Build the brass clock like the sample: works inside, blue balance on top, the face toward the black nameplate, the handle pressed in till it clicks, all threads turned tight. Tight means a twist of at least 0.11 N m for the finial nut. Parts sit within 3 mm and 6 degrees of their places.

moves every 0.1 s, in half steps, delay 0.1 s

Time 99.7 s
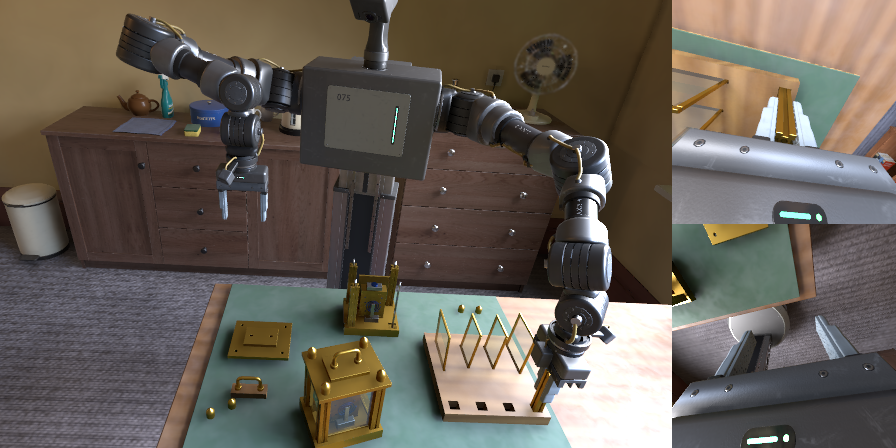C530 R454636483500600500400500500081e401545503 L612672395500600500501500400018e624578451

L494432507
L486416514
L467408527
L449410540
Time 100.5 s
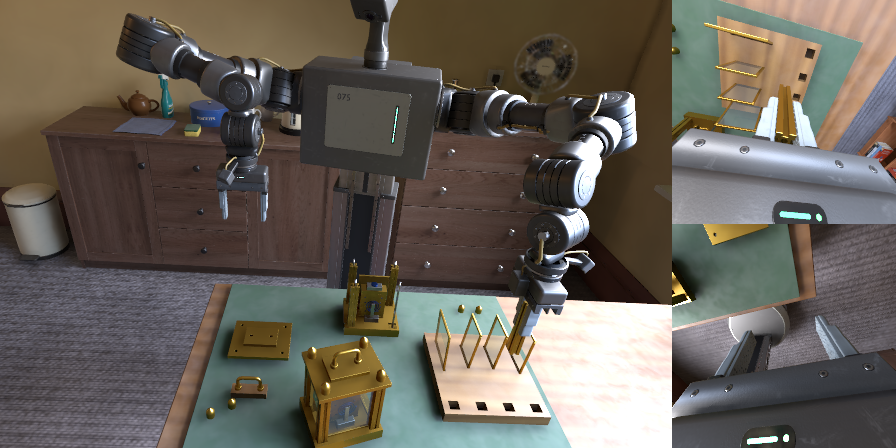C530 R454636483500600500400500500081e401545503 L593641411500600500501500400018e630555456

L411470572e475462501
L410476574e469472497
L410480574e458464496
L410482574e449464496
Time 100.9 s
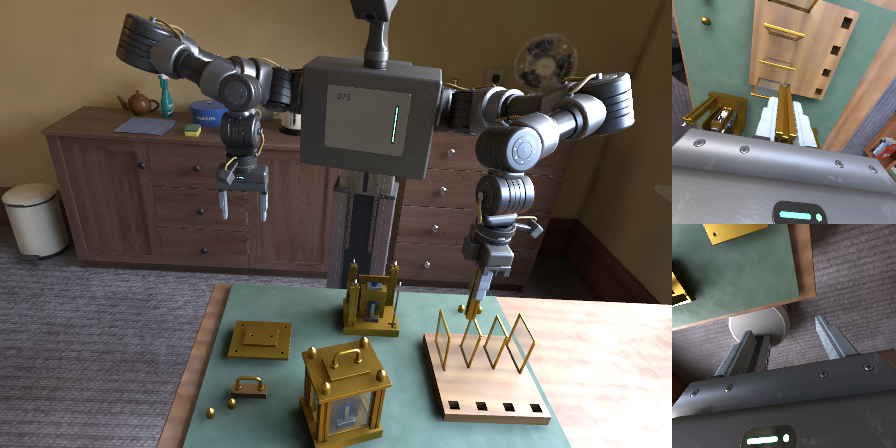C530 R454636483500600500400500500081e401545503 L573636427501600500501500400018e623546456

L408482575e441474492
L408482573
L411486570
L421496564502500499500
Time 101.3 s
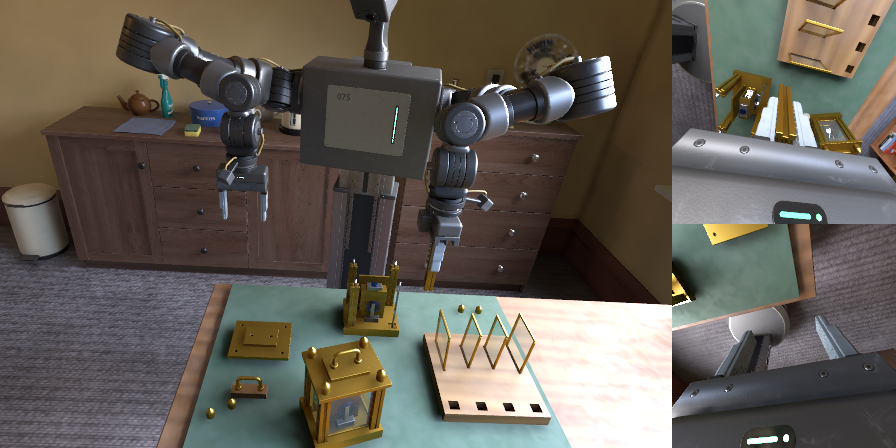C530 R454636483500600500400500500081e401545503 L557632441501600500501500400018e614542455

L445510546
L471520526
L489516511
hold
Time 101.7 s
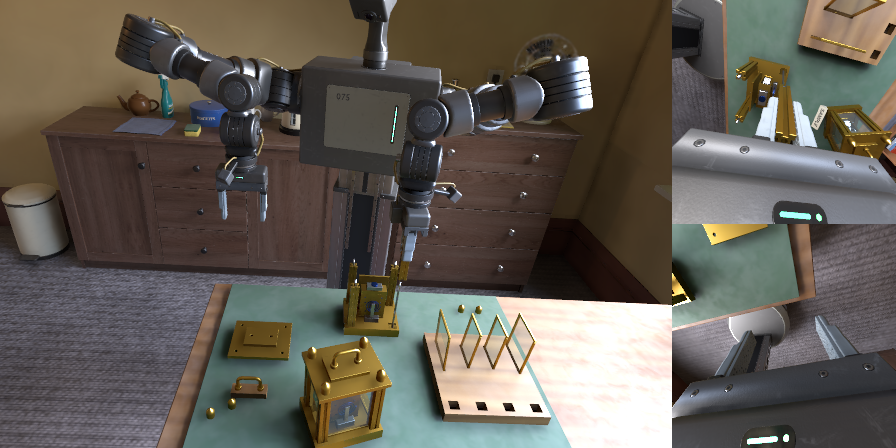C530 R453636483500600500400500500081e401545503 L546635450501600500501500400018e603543453

hold
hold
L498500501
L498504501498500501500
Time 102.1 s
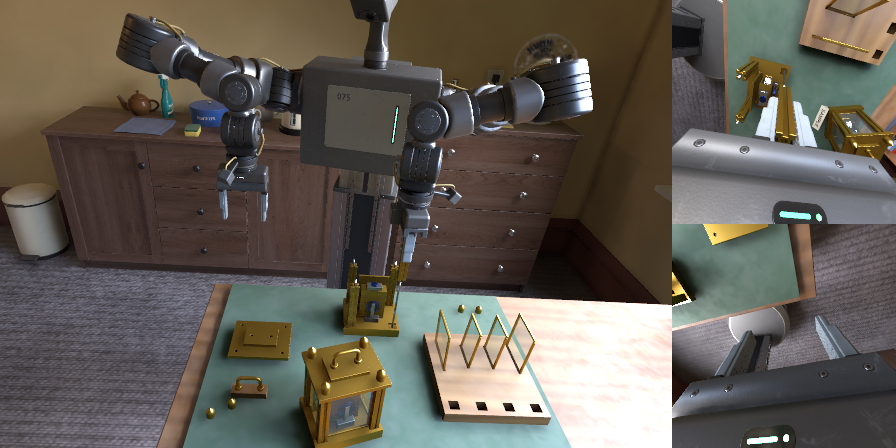C530 R454636483500600500400500499081e401545503 L546635450501600500501500400018e603543453

L500508500
L502512499
L500514500
L501514502
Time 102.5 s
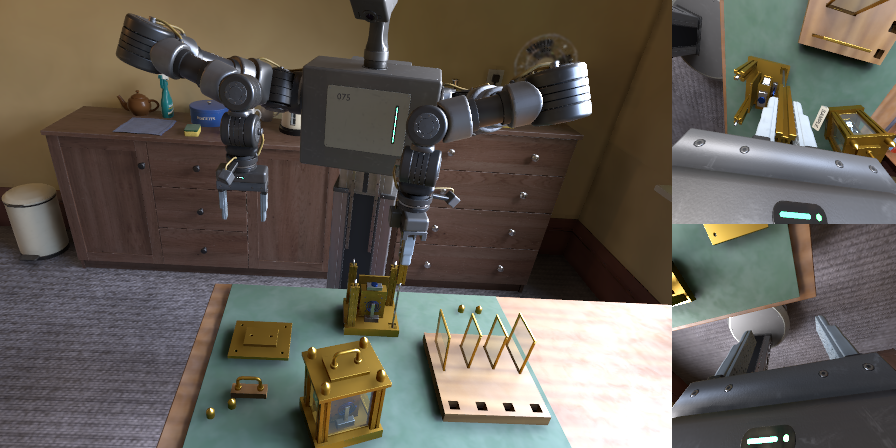C530 R454636483500600500400500500081e401545503 L546637450501600500501500400018e602545452

L501512502
L500510500
hold
hold
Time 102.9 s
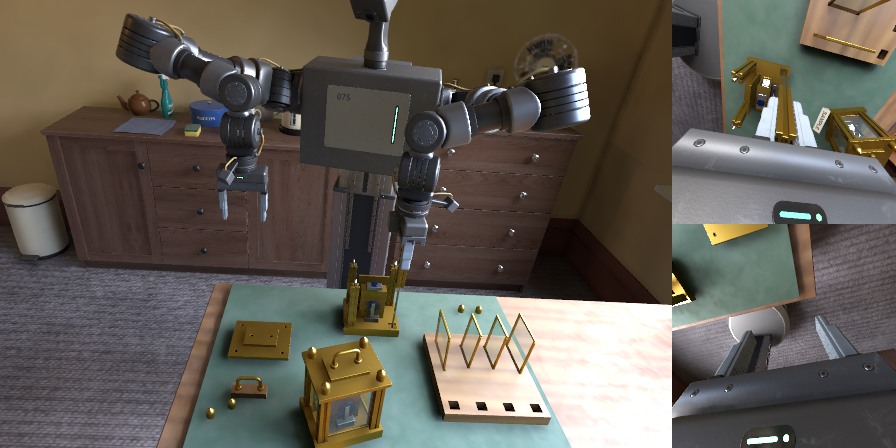C530 R454636483500600500400500500081e401545503 L546640450501600500501500400018e602547451

hold
L500516500e493504498
L500534500
L500548500
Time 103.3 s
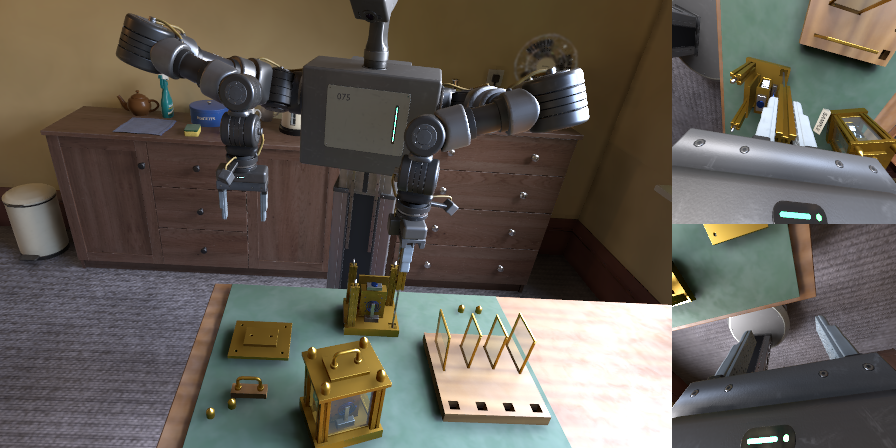C530 R454636483500600500400500500081e401545503 L546644450501600500501500400018e601549450

L500558500
L500562500
L501562502
L501562502
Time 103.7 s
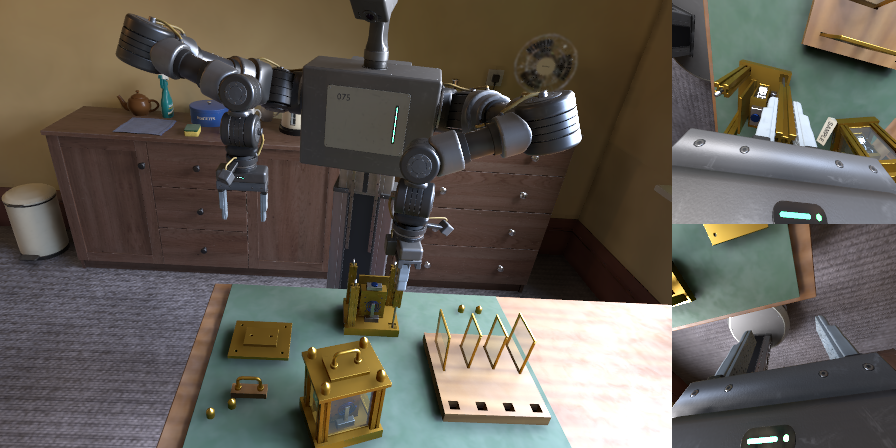C530 R454636483500600500400500499081e401545503 L546658450501600500501500400018e599559447

L500560500
L500550500e485532495
L500538500e486522497
L500524500e493518498
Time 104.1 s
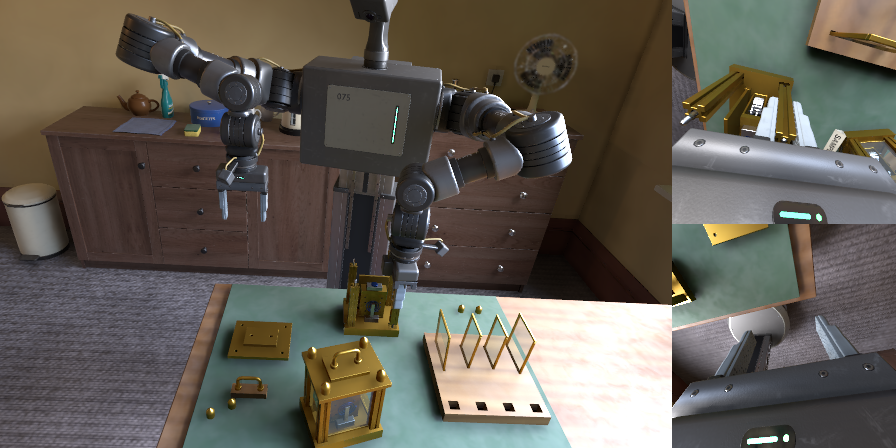C530 R454636483500600500400500500081e401545503 L546668449501600500501500400018e597566446

L499516503e497516499
hold
L500500500
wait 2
L500502500500500500510
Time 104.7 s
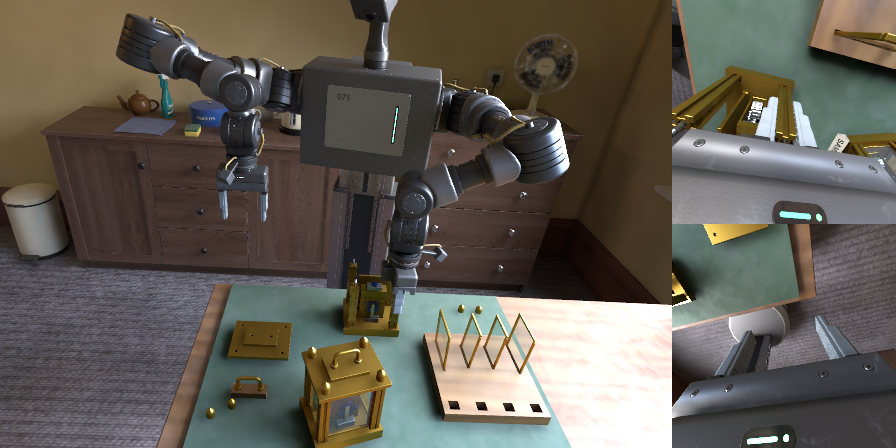C530 R454636483500600500400500499081e401545503 L546671450501600500501500400018e597569446

L500502500500500500509
hold
hold
hold
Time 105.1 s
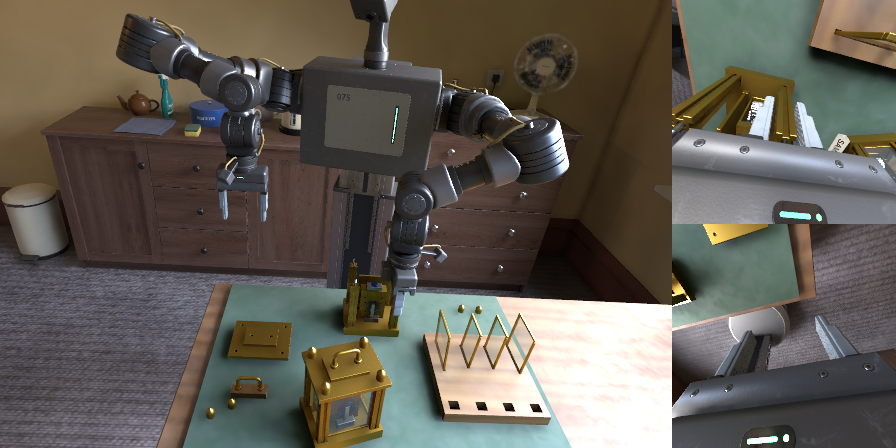C530 R454636483500600500400500500081e401545503 L546672450501600500501500400027e597569446

hold
hold
hold
L500476500
L500452500
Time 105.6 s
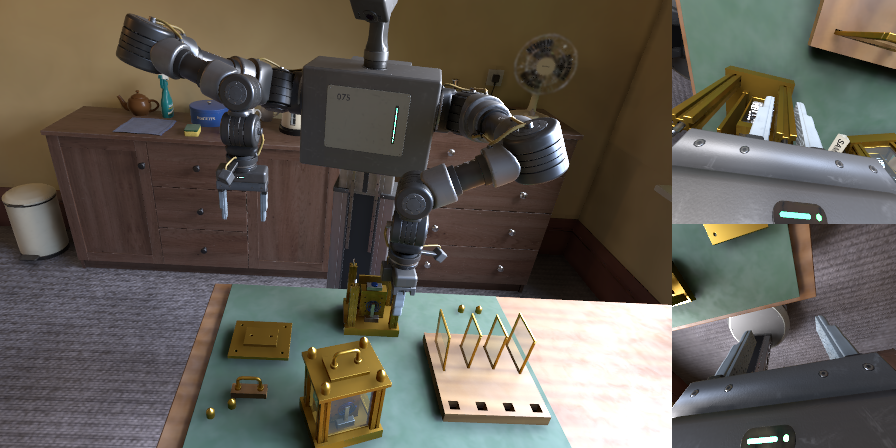C530 R454636483500600500400500500081e401545503 L546671450501600500501500400027e597569446

L500434500
L502422499500504500504
L509418495500520500500
L518424485500538500500e522436519
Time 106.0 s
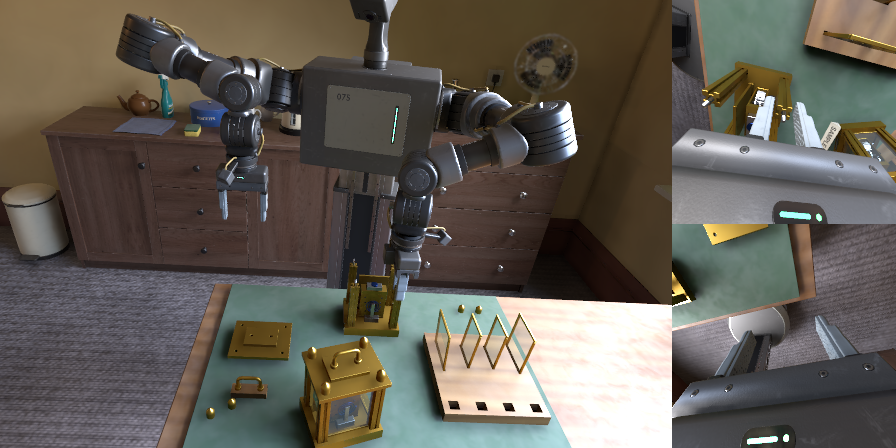C530 R454636483500600500400500500081e401545503 L546658449500600499500499400028e599559447

L532446471502562499500
L546470457502584499500
L553492453500592500500
L555504452500594500500e540492511
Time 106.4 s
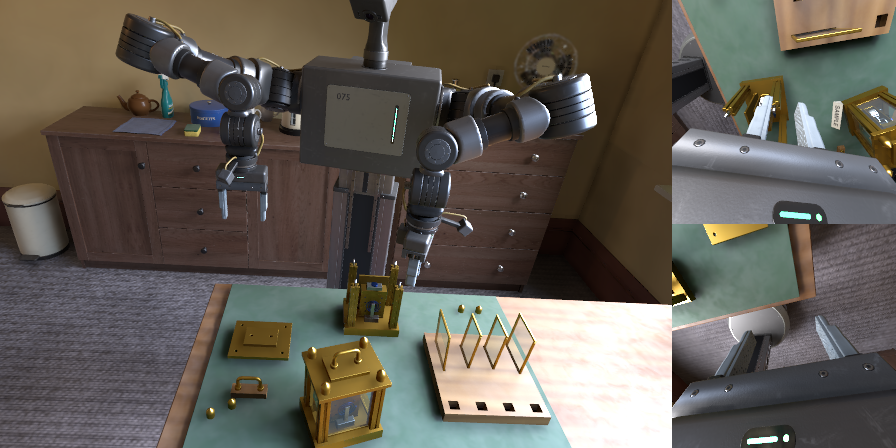C530 R454636483500600500400500500081e401545503 L554645442500600500449500414031e609549452

L553514453500596500500e531496508
L549520454500594500500e526504505
L544528458500584500500e525522499
L540536464500570500500e524536495
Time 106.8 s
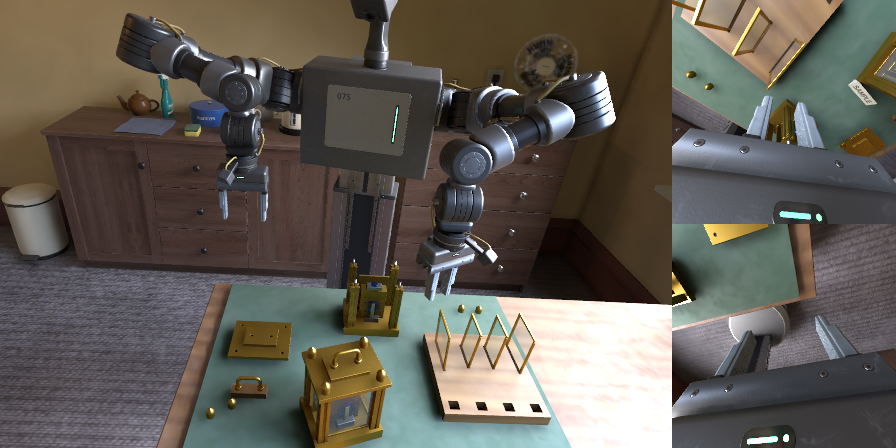C530 R454636483500600500400500499081e401545503 L565649432500600500405500467031e616551453

L526540478498548501500
L513536489498526501500
L503520497500512500500
hold
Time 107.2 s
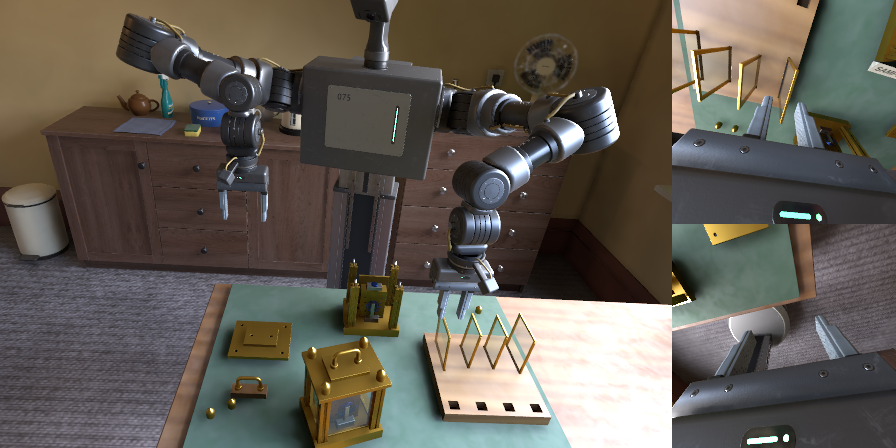C530 R454636483500600500400500500081e401545503 L570656427500600500400500497031e618556452

hold
hold
L503514501
L503528501
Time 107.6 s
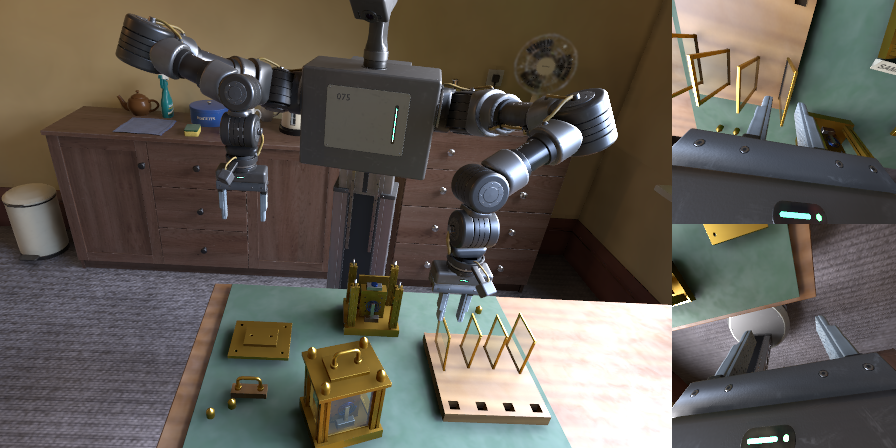C530 R454636483500600500400500500081e401545503 L570657427500600500400500499031e617556451

L500530500
L498524501497500499469
L501514502
L500504500
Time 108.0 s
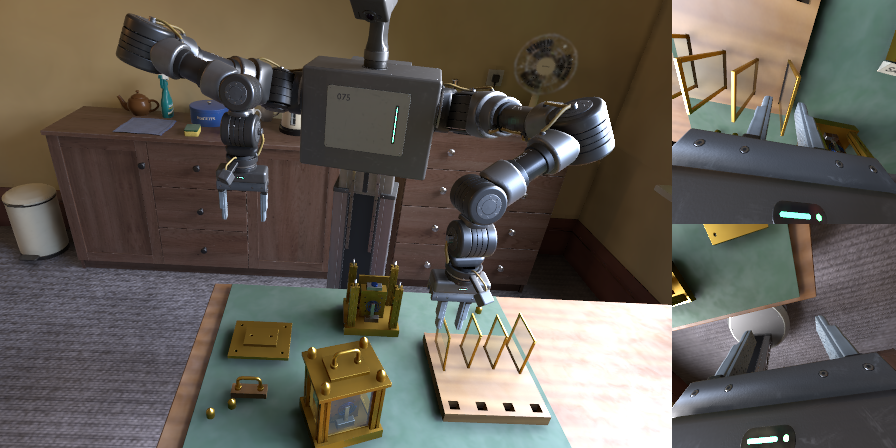C530 R454636483500600500400500500081e401545503 L570663427500600500400500499031e617560450

hold
hold
hold
hold
hold
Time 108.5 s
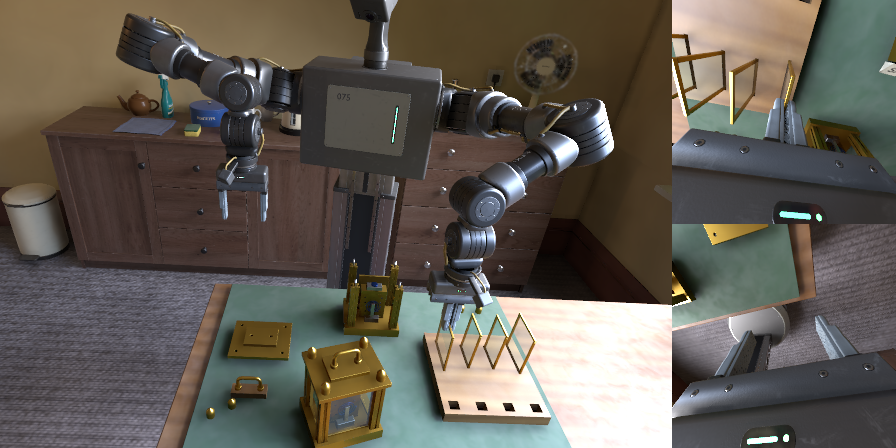C530 R454636483500600500400500500081e401545503 L570664427500600499400500499003e617561450

L500482500
L500464500
L500450500
L501442502
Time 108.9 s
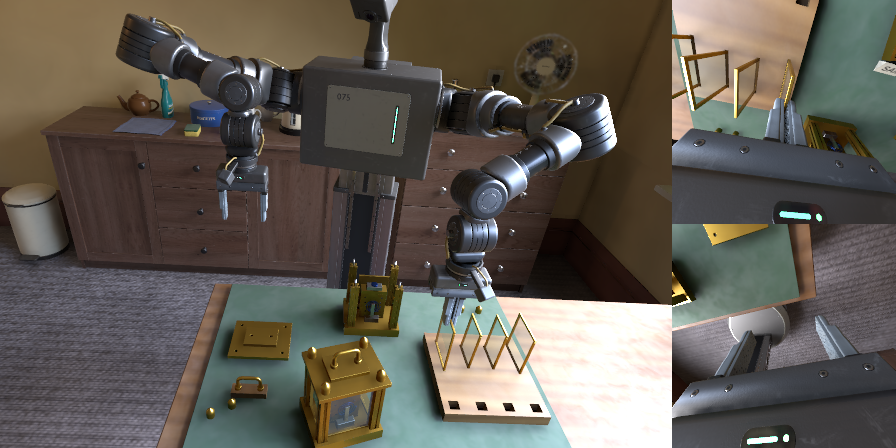C530 R454636483500600500400500499081e401545503 L570659427500600499400500499003e617558451

L501438502
L499438503502498499500
L492430507500488500500e497452516
L484420519500474500500e496446518
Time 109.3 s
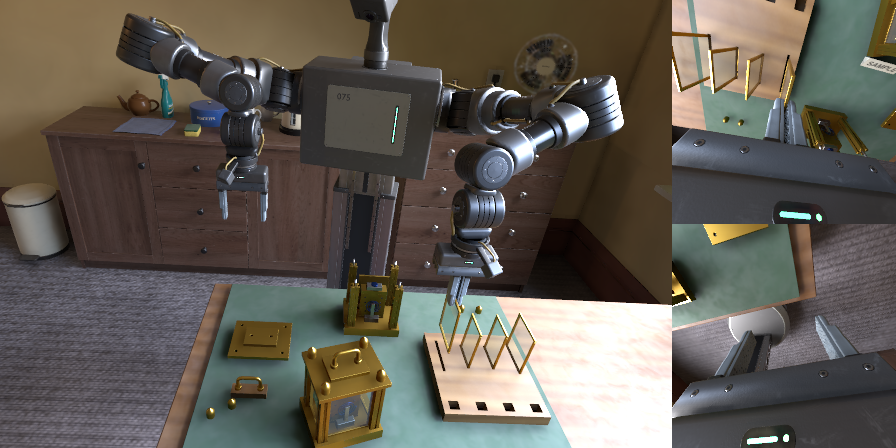C530 R454636483500600500400500500081e401545503 L570645428500600500400500497003e619550454

L465418539500456500500e492450518
L449420558500440500500e480454516
L439430570502428499500e470458511
L433440576502420499500e460462508
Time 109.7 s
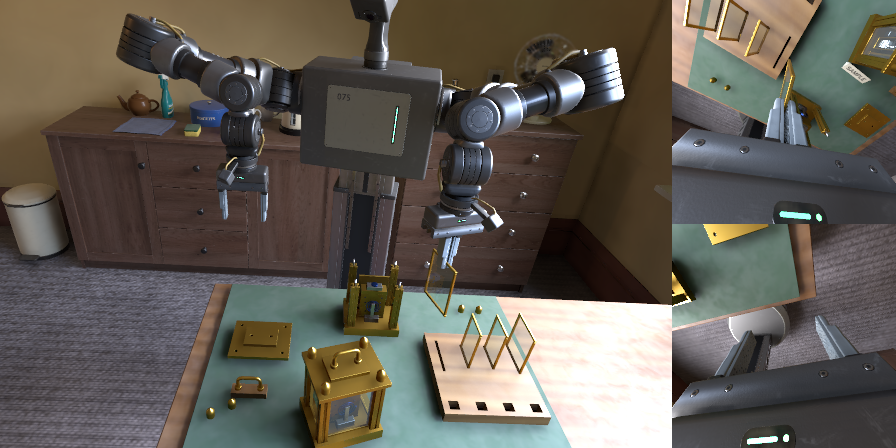C530 R454636483500600500400500500081e401545503 L562627437500600499408500461003e617539458

L428452580500416500500e453466505
L425460584500414500500e442458511
L423474586503412501500e431456515
L425490586503414501500e426472508
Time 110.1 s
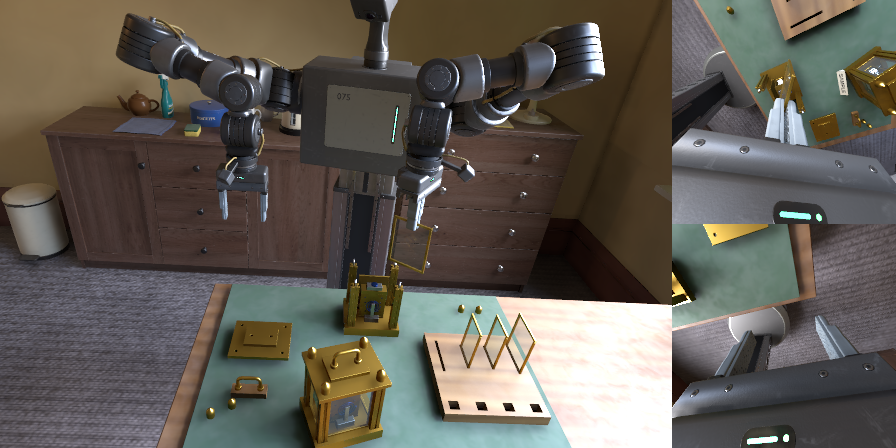C530 R454636483500600500400500500081e401545503 L546617455501600499450500414003e606530460

L437522573500428500500e431504492
L455552551500444500500e437530479
L474560527503466501500e457538477
L491548510503484501500
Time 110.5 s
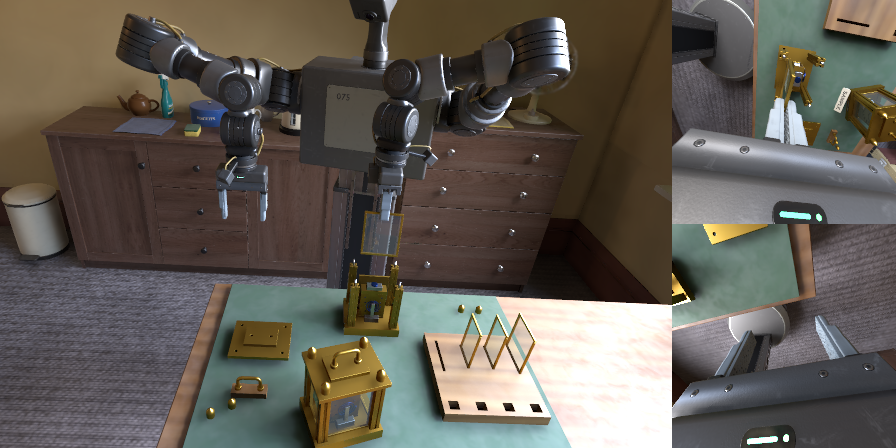C530 R453636483500600500400500500081e401545503 L534624469501600499497499400003e591530459

L500526504
hold
hold
L500500500
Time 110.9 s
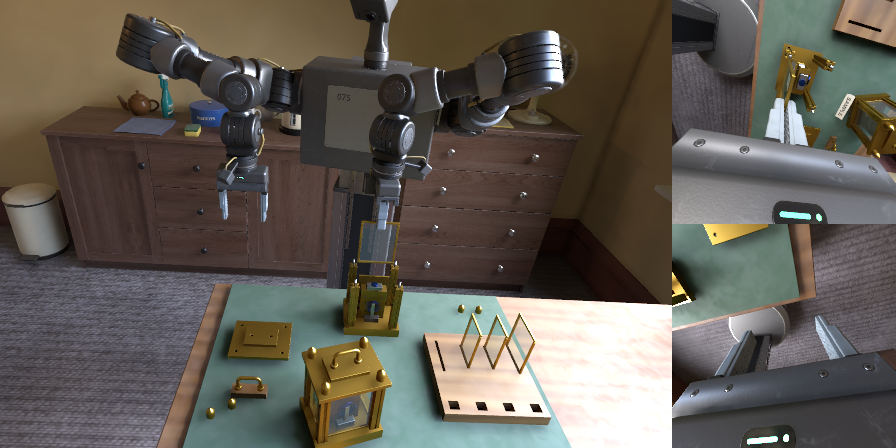C530 R454636483500600500400500499081e401545503 L534629470501600500501500400003e588534457

hold
L499502498
L500504500498498501500
L499506503
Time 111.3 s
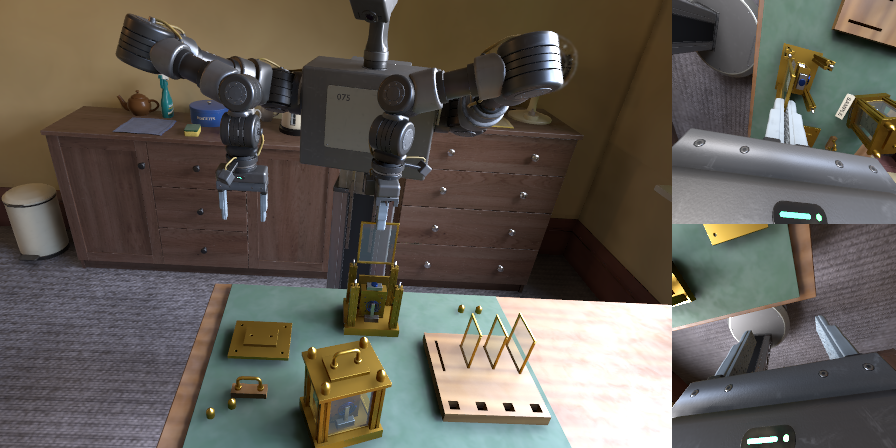C530 R454636483500600500400500500081e401545503 L534629469501600500501500400003e588534456

L499508503500500500500
L500508500
L500508500
L500508500
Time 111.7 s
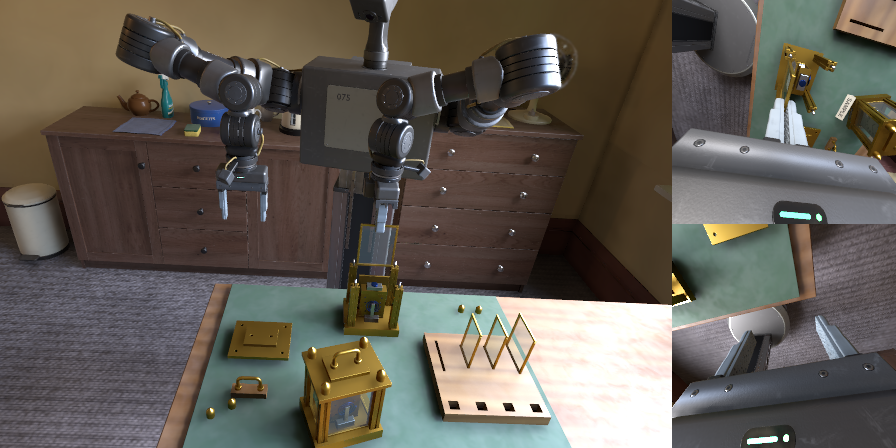C530 R454636483500600500400500500081e401545503 L533631469501600500501500400003e587536456

L501506502
L501502502
L500500500
hold
hold
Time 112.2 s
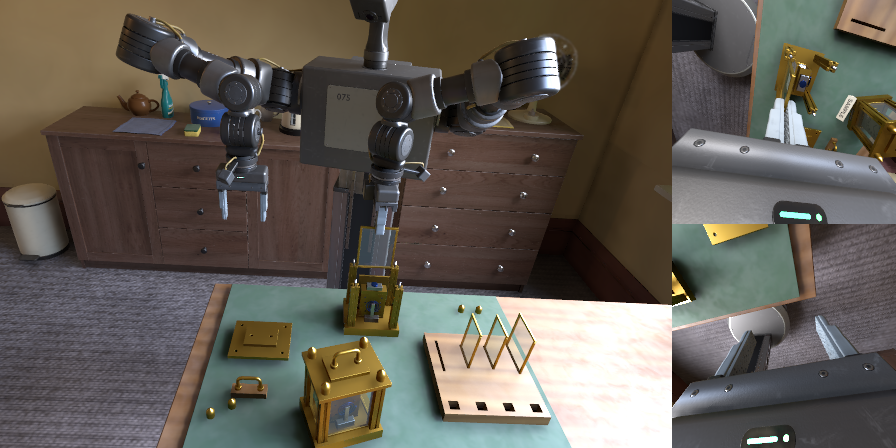C530 R454636483500600500400500500081e401545503 L533632469501600500501500400003e587537455

L501518502
L501538502
L500556500
L499564498
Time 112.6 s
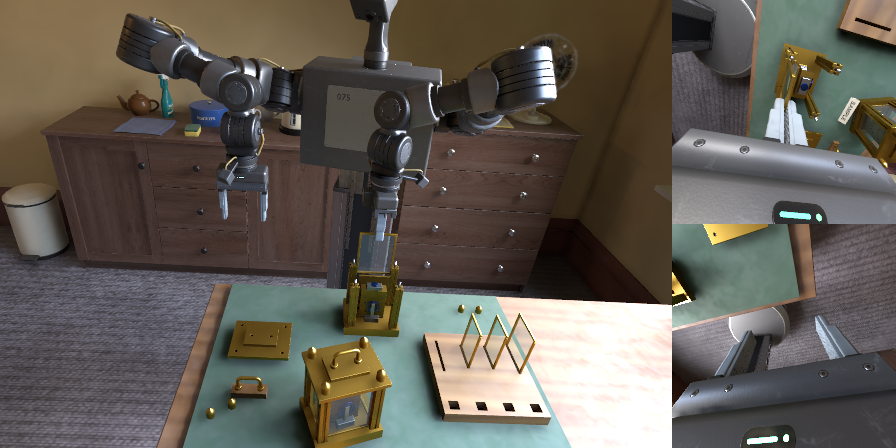C530 R454636483500600500400500500081e401545503 L533638470501600500501500400003e586540454

L500570500e480550482
L500568500
L501558502
L501548502
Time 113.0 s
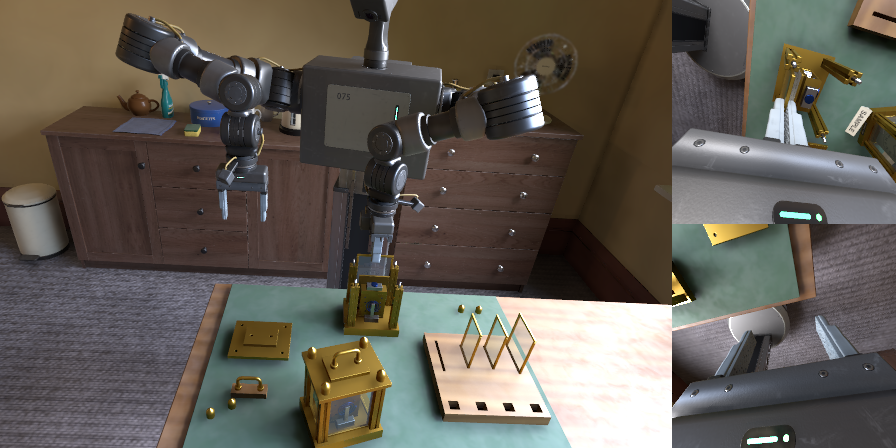C530 R454636483500600500400500500081e401545503 L533653469501600500501500400003e582551450

L500534500
L500520500
hold
L501502502
